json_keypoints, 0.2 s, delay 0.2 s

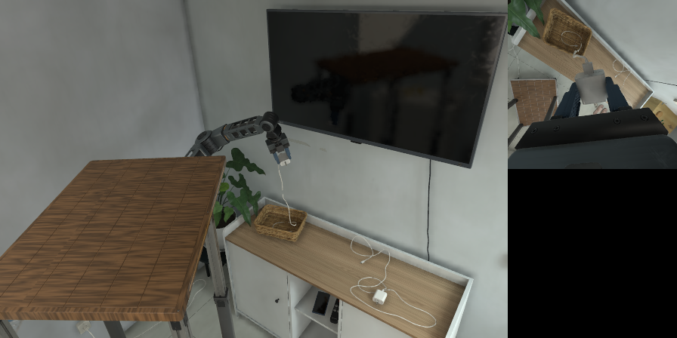R 601 -516 589, 23 -24 -94, 22 -93 29, 47. Camera -913 -553 1420, 86 10 -50, 7 -99 -8
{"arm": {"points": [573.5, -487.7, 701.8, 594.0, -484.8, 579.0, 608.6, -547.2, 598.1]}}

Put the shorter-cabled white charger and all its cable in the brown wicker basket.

{"arm": {"points": [599.4, -463.5, 678.1, 620.9, -458.3, 556.8, 621.8, -514.4, 568.0]}}
